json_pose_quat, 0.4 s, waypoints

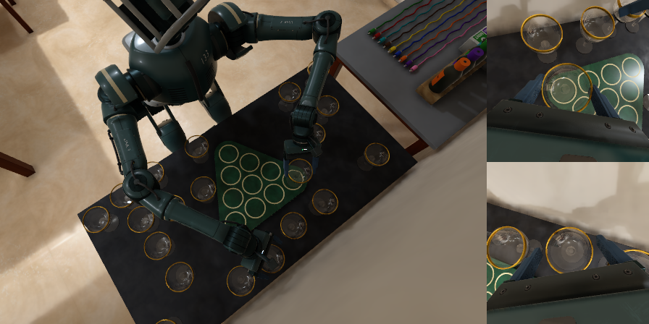R 726 -132 115, 50 27 -82, 49 -87 1, 104. L 562 126 134, 50 -31 -81, -51 -86 1, 86. Base. Camera 665 -207 1044, -26 21 -94, 61 79 1
{"right": {"position": [0.726, -0.132, 0.115], "rotation": [0.072, -0.923, -0.242, -0.289], "gripper": 0.104}, "left": {"position": [0.562, 0.126, 0.134], "rotation": [0.086, 0.918, -0.252, 0.293], "gripper": 0.086}, "base": [0.000, 0.000, 0.000]}

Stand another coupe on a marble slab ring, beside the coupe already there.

{"right": {"position": [0.726, -0.132, 0.103], "rotation": [0.072, -0.923, -0.242, -0.290], "gripper": 0.082}, "left": {"position": [0.561, 0.126, 0.115], "rotation": [0.082, 0.918, -0.253, 0.293], "gripper": 0.082}}
